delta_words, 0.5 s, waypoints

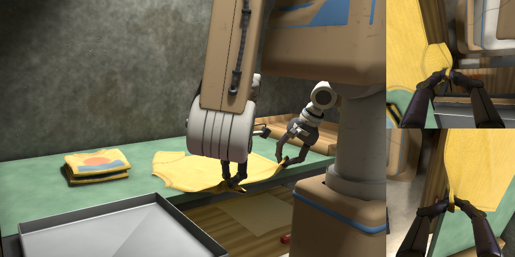R 277 342 988, -32 91 28, -66 -42 62, 0, tips 0 -5 147, 0 11 148. L 96 325 781, -6 99 12, 44 14 -89, 0, tips 0 0 144, 0 -10 149. Base. Camera 1175, 0 24 97, 100 -1 0

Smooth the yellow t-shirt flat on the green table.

R left 2 up 6 away 4 tipnear 3 cw 3 tipright 2t500518491i500476488 L left 9 up 26 away 16 ccw 1t500489494i500526486
